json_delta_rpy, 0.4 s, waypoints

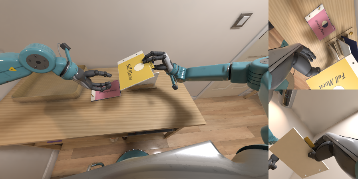R 481 -136 301, 20 98 -6, 1 6 100, 0, tips 16 39 124, 21 53 125, 5 54 126. L 454 45 250, 16 -95 -28, 8 -27 96, 33, tips 15 -23 124, 21 -71 125, 4 -71 125. Base. Head -11 52. Camera 145 -15 548, 61 -12 -79, -20 -98 0

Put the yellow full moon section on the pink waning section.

{"right": {"position": {"x": -17.2, "y": 3.5, "z": -5.5}, "rotation": {"roll": 8.6, "pitch": -0.6, "yaw": 5.4}, "thumb": {"thumb_x": 2.8, "thumb_y": 18.9, "thumb_z": -7.2}, "index": {"index_x": -1.0, "index_y": -12.6, "index_z": -6.3}, "middle": {"middle_x": 0.2, "middle_y": -7.2, "middle_z": -3.5}}, "left": {"position": {"x": -3.7, "y": -5.1, "z": 12.4}, "rotation": {"roll": -1.1, "pitch": -2.2, "yaw": -5.8}, "grip": 0.35, "thumb": {"thumb_x": 0.1, "thumb_y": -0.3, "thumb_z": 0.1}, "index": {"index_x": 0.0, "index_y": 0.1, "index_z": 0.0}, "middle": {"middle_x": 0.0, "middle_y": 0.1, "middle_z": 0.0}}, "base": {"forward": 0.1, "left": 0.6, "turn_left": 0.0}}
